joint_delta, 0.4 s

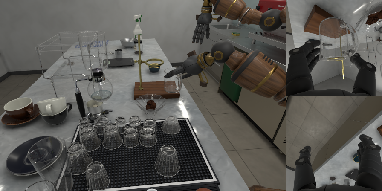R joints 53 0 61 0 -114 -90, 699 -238 215, 0 0 -100, 0 100 0, 126, tips 0 -75 145, 23 74 147, 0 74 147, -23 74 147. L joints 1 -4 113 2 -60 -105, 621 202 148, 81 -7 -58, 16 98 11, 75, tips 0 47 145, 23 -44 147, 0 -45 147, -23 -42 147. Torso joints 917. Camera 242 855 468, 57 -65 -50, -76 -65 -3

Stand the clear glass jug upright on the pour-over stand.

R499501503501498500500 L599490328478577516485t500484498i500510499m500510499r500510499
